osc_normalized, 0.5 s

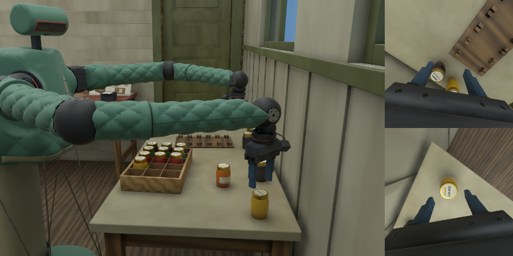R 973 -365 119, 0 -1 -100, -64 -77 1, 70. L 894 292 132, -2 -1 -100, -52 86 0, 70. Base. Camera 893 -1303 526, -13 96 -26, 99 14 0

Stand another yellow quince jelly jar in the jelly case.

[0.000, 0.000, 0.000, 0.000, 0.000, 0.000, -0.27, 0.402, 0.503, -0.020, 0.005, 0.003, -0.526, -0.28, 0.000, 0.000, 0.000]
